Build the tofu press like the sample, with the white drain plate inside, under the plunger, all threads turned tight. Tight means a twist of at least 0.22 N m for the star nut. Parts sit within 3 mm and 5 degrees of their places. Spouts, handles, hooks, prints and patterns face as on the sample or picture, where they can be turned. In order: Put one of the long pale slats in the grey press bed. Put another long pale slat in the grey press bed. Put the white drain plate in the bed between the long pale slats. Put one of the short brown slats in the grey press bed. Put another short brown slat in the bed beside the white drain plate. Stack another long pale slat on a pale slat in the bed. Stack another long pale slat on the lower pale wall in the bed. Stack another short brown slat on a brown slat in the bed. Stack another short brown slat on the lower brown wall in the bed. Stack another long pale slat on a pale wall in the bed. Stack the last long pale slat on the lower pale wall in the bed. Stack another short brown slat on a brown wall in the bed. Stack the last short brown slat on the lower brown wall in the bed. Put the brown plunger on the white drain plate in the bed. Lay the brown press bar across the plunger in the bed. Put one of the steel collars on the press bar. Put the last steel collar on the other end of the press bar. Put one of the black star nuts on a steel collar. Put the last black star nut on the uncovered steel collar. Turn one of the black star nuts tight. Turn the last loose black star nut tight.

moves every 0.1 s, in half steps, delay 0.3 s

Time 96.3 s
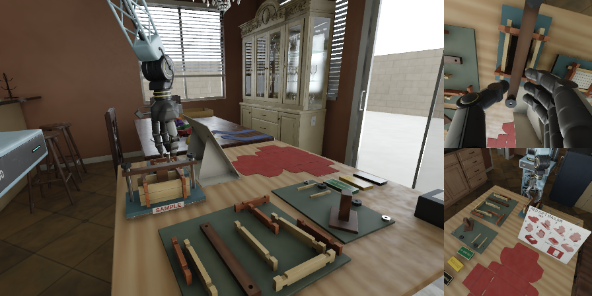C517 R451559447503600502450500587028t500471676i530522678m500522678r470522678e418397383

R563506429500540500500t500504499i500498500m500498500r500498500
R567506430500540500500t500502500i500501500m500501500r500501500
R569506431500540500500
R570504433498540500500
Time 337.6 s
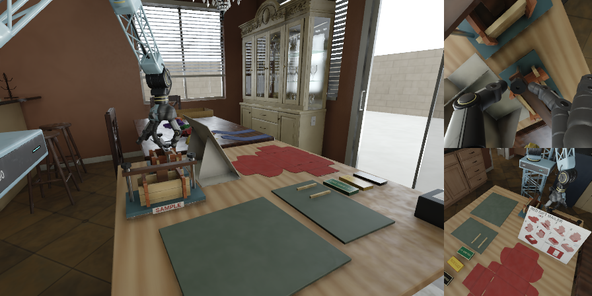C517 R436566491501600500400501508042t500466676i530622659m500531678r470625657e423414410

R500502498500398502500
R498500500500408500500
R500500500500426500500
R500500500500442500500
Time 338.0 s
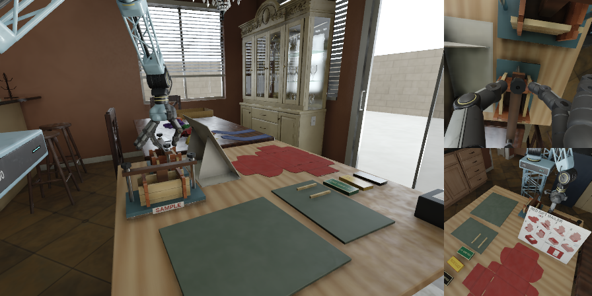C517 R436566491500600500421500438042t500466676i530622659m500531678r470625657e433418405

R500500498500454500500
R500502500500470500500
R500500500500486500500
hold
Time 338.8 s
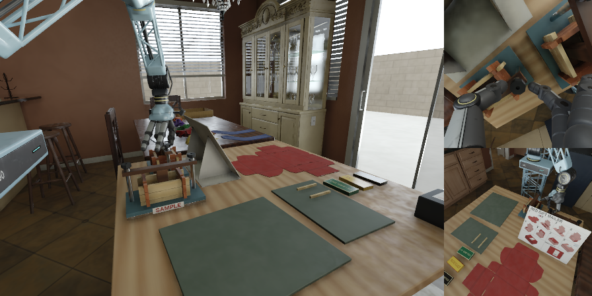C517 R436566491501600500471500404042t500466676i530622659m500531678r470625657e440422402

R500498500500506500500
R500500500500510500500t500505500m500494500
R500500500500516500500t500505500m500494500
R500500500500524500500t500505500m500494500
R500498500500540500500t500501500m500496499
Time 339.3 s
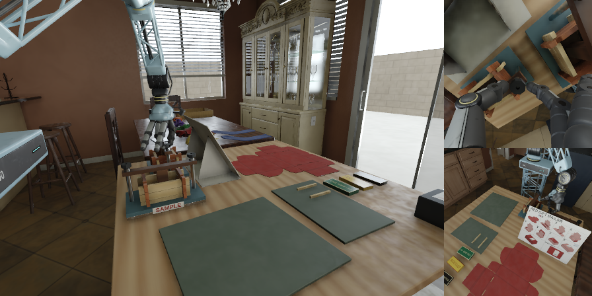C517 R436566491501600500468500405032t500470676i530621660m500526678r470625657e439421402

R500498500500560500500t500505498i500501499m500490496r500497503
R500500500502580500500t500509497i500497503m500483493r500493506
R500500500502592500500t500511496i500493506m500481492r500493506
R500498500502600500500t500512496i500492507m500481493r500492506
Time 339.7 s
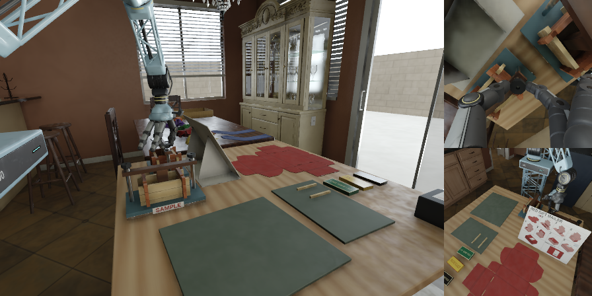C517 R436566491500600500448500415029t500473676i530621660m500524679r470625657e436419404

R500498500500604500500i500492506r500492506
R500498500500606500500i500493505r500492506e446478528
R500498500500606500500r500492505
R500498500502606499500r500492505
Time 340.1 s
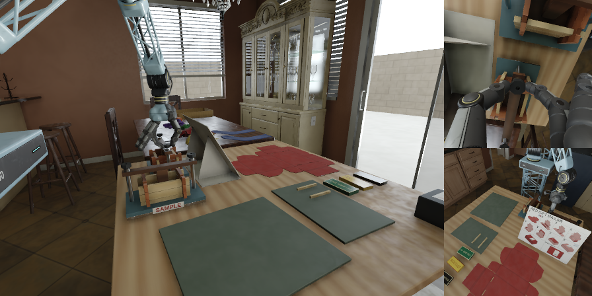C517 R436566491500600500406500465026t500474675i530615666m500523678r470616664e427416408

R500498500502606499500i500501499r500492505
R500498500500606500500t500511497i500501499r500492505
R500498500500608500500
R500498500500610500500
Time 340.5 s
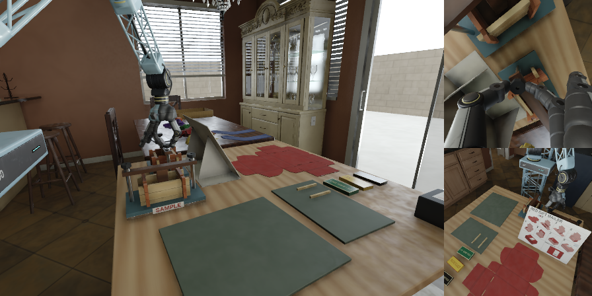C517 R436566491500600500405500530026t500474675i530607671m500523678r470608670e419413412

R500498498502610500500
R502498499502610500500
R500498498502610500500
R500498500500610500500
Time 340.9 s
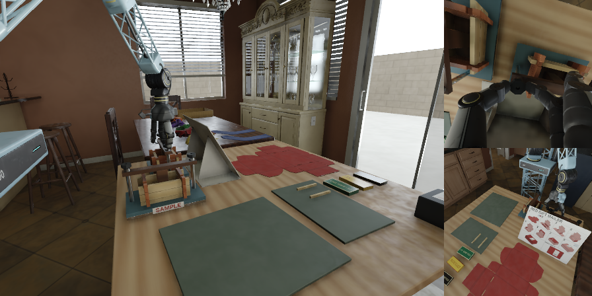C517 R435566491500600500462500592026t500474676i530603673m500523678r470600674e408411418

R500498498500610500500
R500498498500610500500e444502525
R500498498500612500500
R500498498500612500500
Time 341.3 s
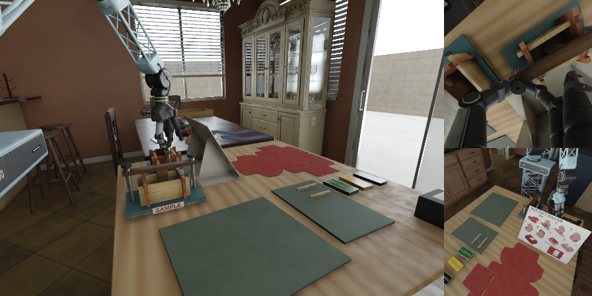C517 R436566491500600500539500592026t500474676i530603674m500523678r470600674e399410422

R499498498500610498500
R499498498500606498500
R499498498502606500500
R499498498502606500500
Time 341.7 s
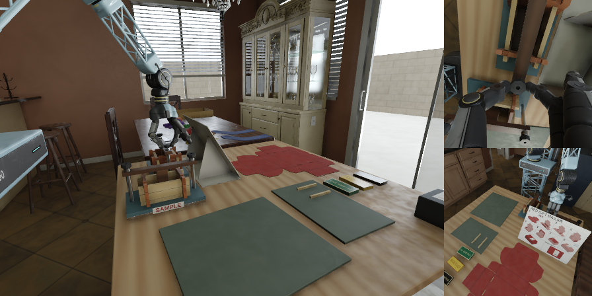C517 R436567491500600500593500537026t500474676i530603674m500523678r470600674e388412428

R499498498500606500500
R499498498500604500500
R499498498500604500500
R499498498500606500500e446522528
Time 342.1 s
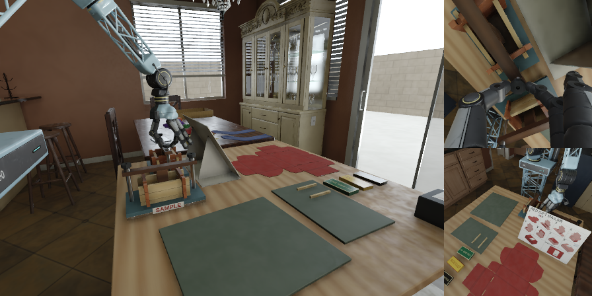C517 R436566491500600500593500463026t500474676i530603674m500523678r470600675e379414432

R496498499500606500500
R496498499500604500500
R496500499500602500500
R496498499500588500500
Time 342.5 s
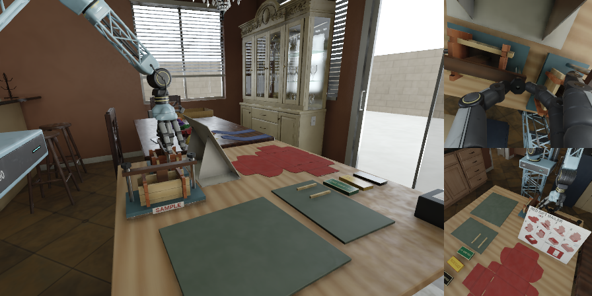C517 R436566491500600500542500409026t500474676i530603674m500523678r470600675e369418437

R496498499500564500500
R498498500500546500500
R498498500500540500500
R498498500500530500500
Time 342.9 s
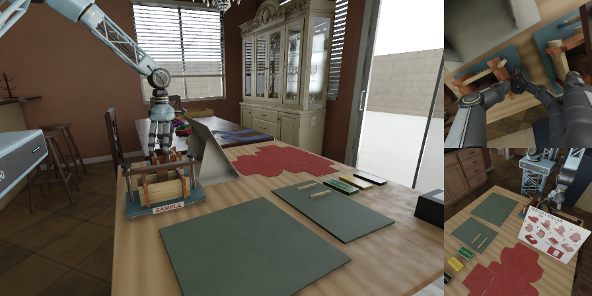C517 R436566491501600500482500402026t500474676i530603674m500523678r470600675e363422441

hold
hold
hold
R496498499500496500500t500506498i500503498m500490497
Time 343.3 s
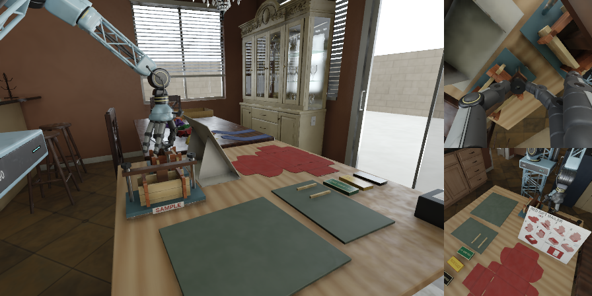C517 R436566491501600500454500411026t500474676i530603674m500523678r470600675e359424443

R496498499500494502500t500499500i500501500m500499500
R496498499500490502500m500501500
R498500501500482500500
R498500500500462500500t500499500m500501500
R500500498498440500500m500501500r500502499e519488490
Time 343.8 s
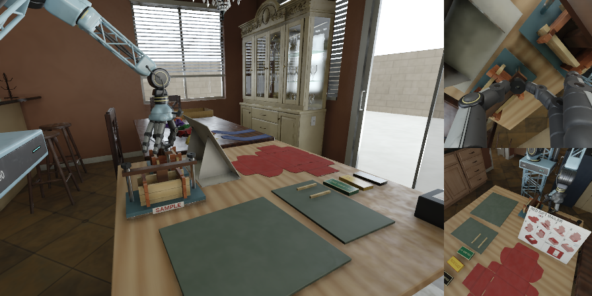C517 R436566491500600500454500411028t500472676i530602674m500524679r470600675e360424442

R502500499498420500500t500495500i500503498m500506500r500504497
R500500500500406500500t500493499i500512492m500507499r500514491
R498498500500398500500t500493499i500513491r500515490
R500498498498396500500t500497500i500512492m500502500r500516489
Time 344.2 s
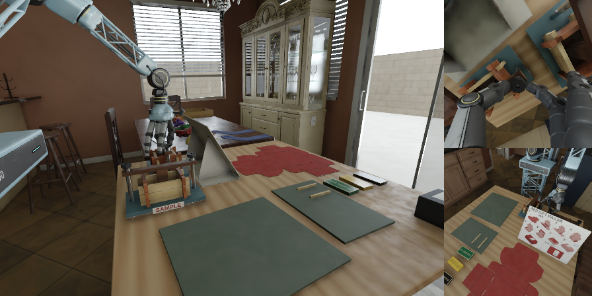C517 R436566491501600500477500403031t500471676i530603673m500525679r470600674e362422441

R500500500498394500500t500501500i500508493r500512490
R500500500500394500500t500502500i500508493m500499500r500509493
R502498499500396500500i500505496r500506495
R500498498500396500500i500509492
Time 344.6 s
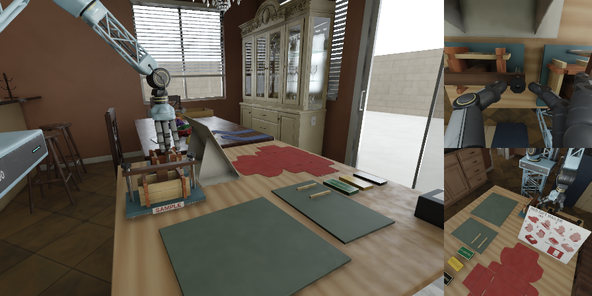C517 R436566491501600499554499416044t500465676i530617664m500532678r470617663e373416435

R500500500498394500500e540488479
R500500500498394500500i500505496r500501499
R500500500498394500500i500504496
R500500498498394501500i500503497
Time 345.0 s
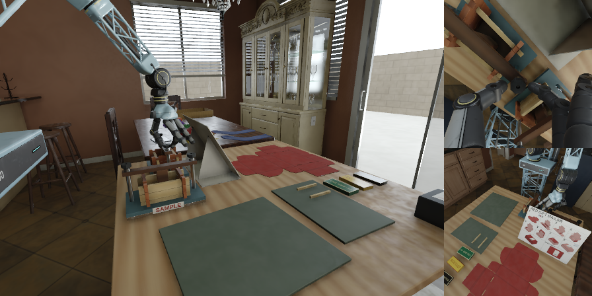C517 R436566491502600500597498475041t500466676i530621660m500531678r470623658e382413430

R500498498498392501500i500501499
R500498500500390500500
R500498500500390500500
R500500498498390500500
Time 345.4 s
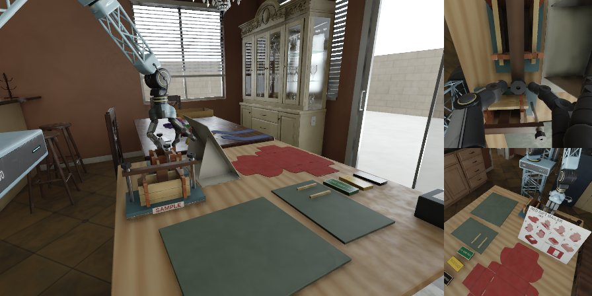C517 R436567491502600499587499549041t500467676i530625657m500531678r470623659e392411426

R500500498498390501500
R500500498498390501500
R502500499498390500500e544502480
R500500500498392500500
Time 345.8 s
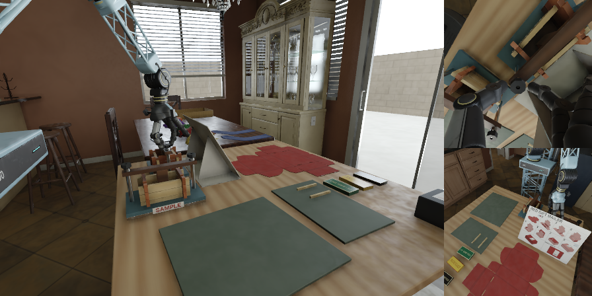C517 R436566491502600500535499594041t500467676i530625657m500531678r470623659e399410422

R500500500498394500500
R502500500498394501500
R500500498500394502500
R500500500500396500500
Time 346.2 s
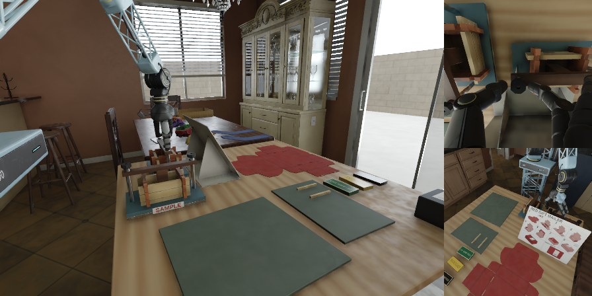C517 R435566491501600500450501587041t500467676i530625657m500531678r470623659e411411416

R500500498498396500500
R500500500498398500500
R500502500500416500500
R500500500500438500500
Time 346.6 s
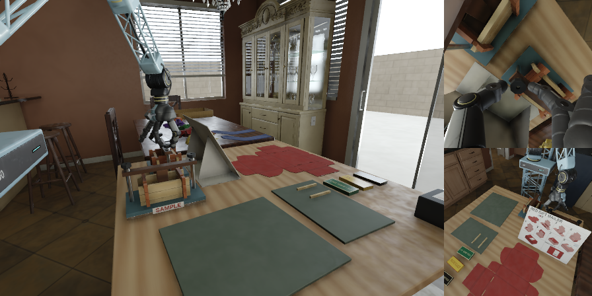C517 R436566491501600501407501538041t500467676i530625657m500531678r470623659e419412412

R498500500500454500500
R500500500498462501500
R500500498498476500500
R500500500500492500500
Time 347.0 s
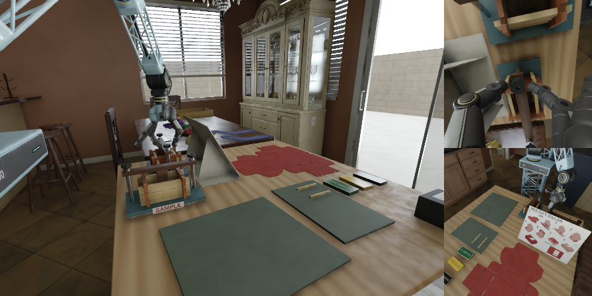C517 R436566491501600500403501474041t500467676i530625657m500531678r470623659e428415408

hold
hold
R502498499500502500500t500501500m500498500
R500498500500504500500t500504500m500495500
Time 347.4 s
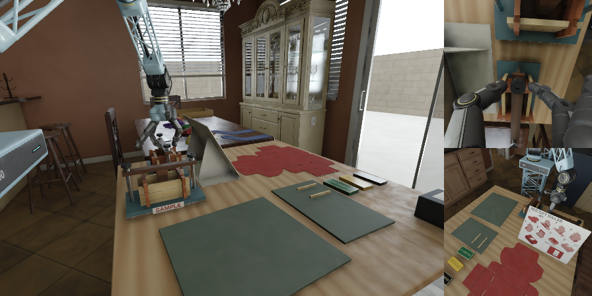C517 R435566491501600500408501460041t500467676i530625657m500531678r470623659e429416407

R500500500500506500500m500495500
R500500500500510500500t500504500m500495500
R500500500500514500500t500504500m500495500e486496505
R500498500500524500500t500504500m500495500
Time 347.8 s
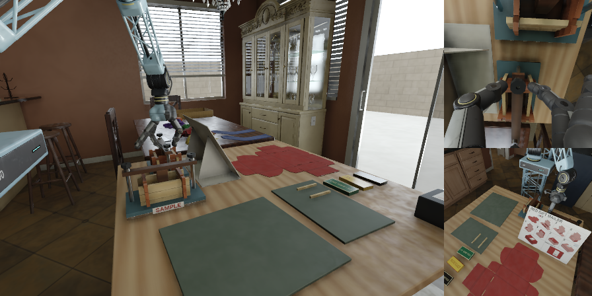C517 R436566491501600500407501462037t500468676i530625657m500528678r470623659e429416408

R500498500500542500500t500504500m500500499
R500500500502560500500t500504500m500501499
R500500500502580500500t500503499i500499501m500492497r500501499
R498500500502596500500t500506498i500494505m500484496r500497502
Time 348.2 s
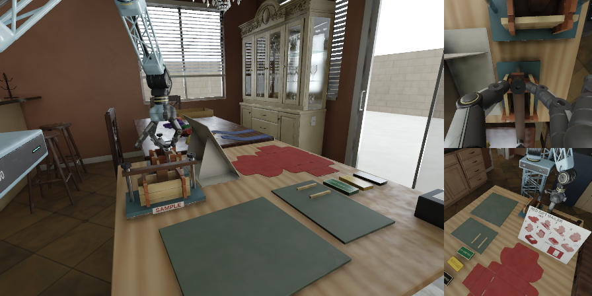C517 R436566491501600500403501475030t500472676i530625657m500525679r470623659e426415409

R498500500500604500500t500510496i500493506m500478493r500493506
R500498498500606500500i500493506m500480494r500491507
R500498498502608500500t500511496i500492506m500482494r500493505
R500498498502610500500i500492506r500494504
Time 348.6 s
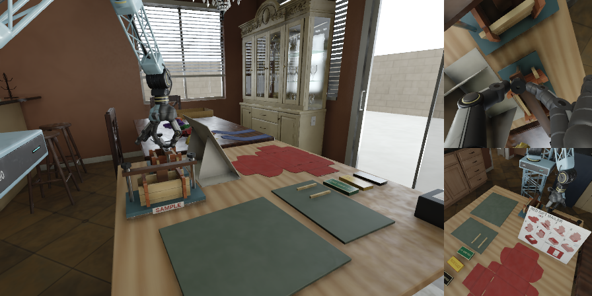C517 R436567491500600500406500534028t500473676i530622659m500524678r470620661e418413413

R500498498500610500500i500492506r500494504
R500500500500610500500i500492505r500493504e446494528
R500498498500610500500i500492505r500493504
R499498498500610500500
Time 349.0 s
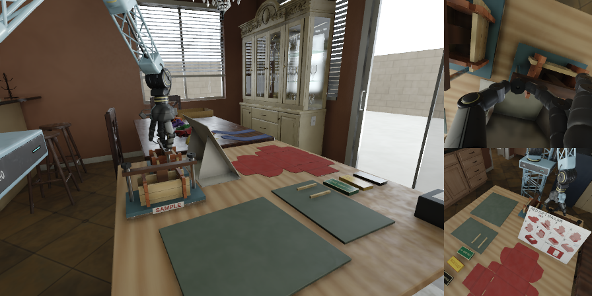C517 R436567491500600500457500590027t500473675i530613666m500524678r470611668e409411417

R500500498500610500500i500494504r500494503
R499498498500610498500
R499498498500610500500t500510497i500496502r500495503
R499500498502610500500i500499500m500481493r500495502
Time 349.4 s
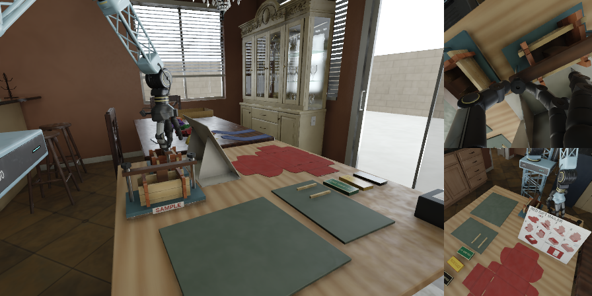C517 R436567491500600500533500594027t500474675i530605672m500524678r470604672e399411422

R499500498502610500500
R498498500500608500500i500499500r500498501
R498500500500608500500i500497501r500498501
R498500500500606500500e446512528
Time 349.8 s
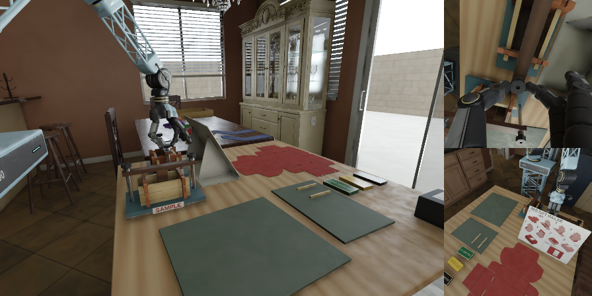C517 R436567491500600500590499543027t500474675i530600674m500524678r470597676e390411427

R498498500500606500500i500496502
R498500500500604500500
R498500500500606500500
R498500500502606500500
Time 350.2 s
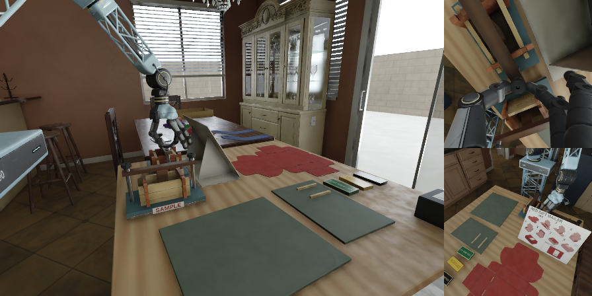C517 R436567491501600500595500468027t500473675i530598675m500524678r470595676e380414432

R498500500502606500500
R498498500500604500500
R498500500500602500500e448528526
R498500500500596500500
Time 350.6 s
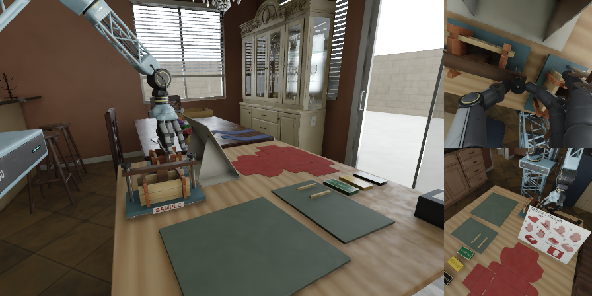C517 R436567491500600500555500416027t500474675i530596676m500524678r470595677e373417436

R498500500500574500500
R498500500500550500500
R498500500500536500500
R498500500500530500500
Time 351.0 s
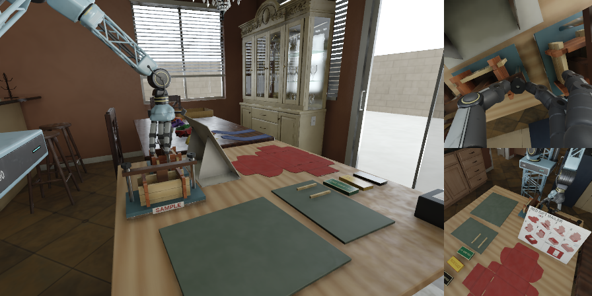C517 R436567491501600500486500401027t500473675i530595676m500523678r470595677e363422441

R498500500500520500500
hold
hold
R498498500500496500500t500508498i500499500m500486496
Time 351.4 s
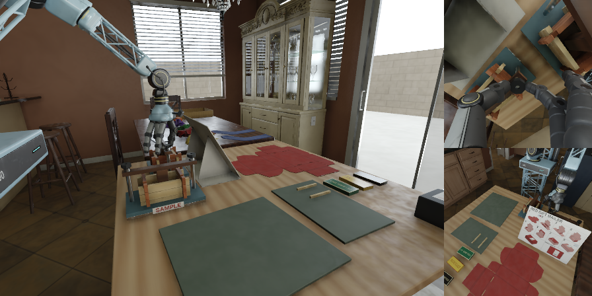C517 R436567491501600500456500410027t500473675i530595676m500523678r470595677e359424443

R498498500500492500500t500503499m500495499
R498500500500488500500t500499500i500501500m500501500
R500500500500482500500i500501500
R500500500500464500500t500499500m500501500
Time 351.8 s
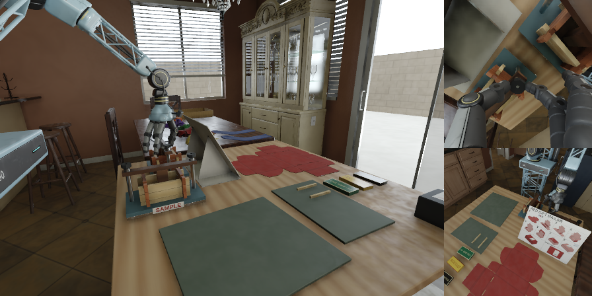C517 R436567491501600500453500412027t500473676i530595676m500523678r470595677e359424443

R500500498500442500500t500499500
R500500498500420500500t500497500m500503500
R502500499498406500500t500495500i500509495m500506500r500510495
R500498500498398500500t500494500i500516491r500517491e540480481
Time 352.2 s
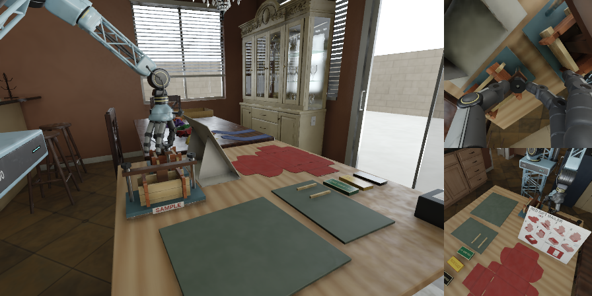C517 R435567491501600500471500404031t500472676i530596676m500525678r470595677e362422441

R500498500498396501500t500496500i500521487r500521487
R500498500500394502500t500499500i500519487r500519487
R502500499500394500500i500513490r500513490
R500500498500394500500i500508493r500509492
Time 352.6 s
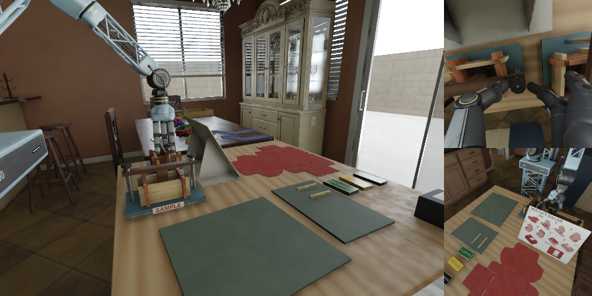C517 R436567491501600499537499407040t500467676i530606671m500530678r470606671e370418437

R498498500500396500500i500505496r500505495
R500498500498394500500
R500498500498392500500r500502498
R500500500498392501500
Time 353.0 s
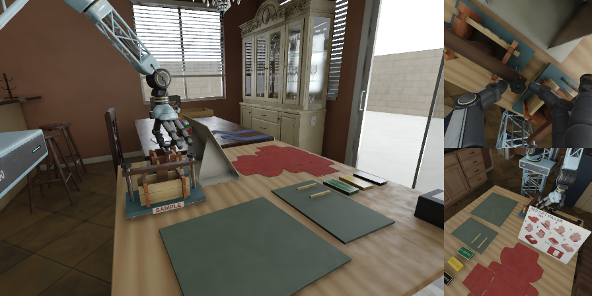C517 R436567491501600499591499458042t500466676i530622659m500531678r470622659e380414432

R500500498500390502500r500501500e545492478
R502500499500390502500
R500498498500390500500
R500500500498390500500
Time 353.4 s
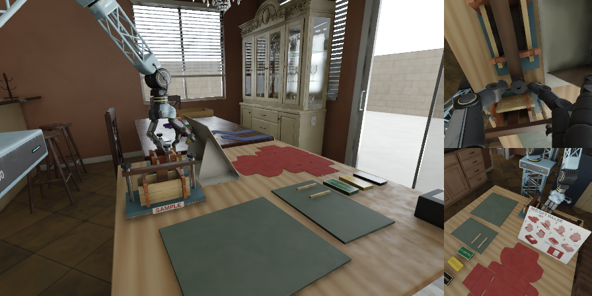C517 R436567491501600499594499533042t500466676i530624657m500531678r470624657e390412427

R500500498498390500500
R500500500498390500500
R500500500500390502500
R500500498498390501500
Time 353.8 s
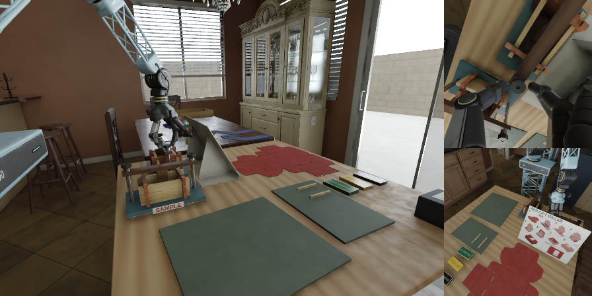C517 R436567491502600499543500591042t500466676i530624657m500531678r470625657e399411422

R502500499498392500500
R500500500500394500500
R500500500500394502500
R500500498498394501500
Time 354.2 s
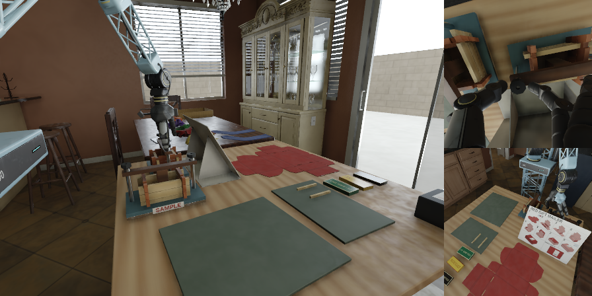C517 R436567491501600500466501594042t500466676i530624657m500531678r470625657e409411417

R500500500498396500500
R500500500498396500500
R500500500500396500500
R502500499500404502500
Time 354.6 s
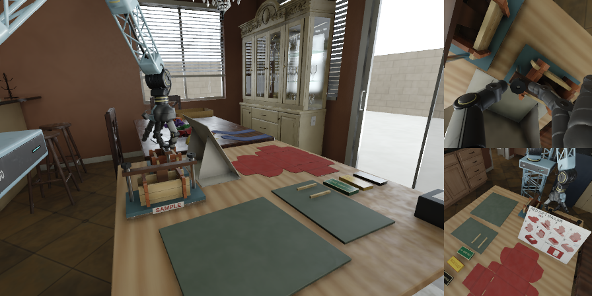C517 R436567491501600500415501553042t500466676i530624657m500531678r470625657e416412413

R500500498498418500500e533512484
R500500500498436500500
R498500501500454500500
R500500500500476500500
